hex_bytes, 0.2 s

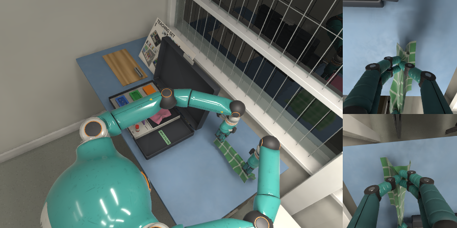R 430 1001 453, 0 100 0, -85 0 -52, 0, tips 0 -6 145, 12 6 147, -12 4 146. L 329 1003 623, -1 100 0, 86 1 52, 0, tips 0 7 145, 12 -5 146, -12 -4 147. Base. Camera 1129, 6 80 60, 100 -7 0

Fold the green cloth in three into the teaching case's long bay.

7CE96D6D78037E18B5FF980080080080080080080080080082970D6D37B08048A9FFF800800800800800800800800800800800800
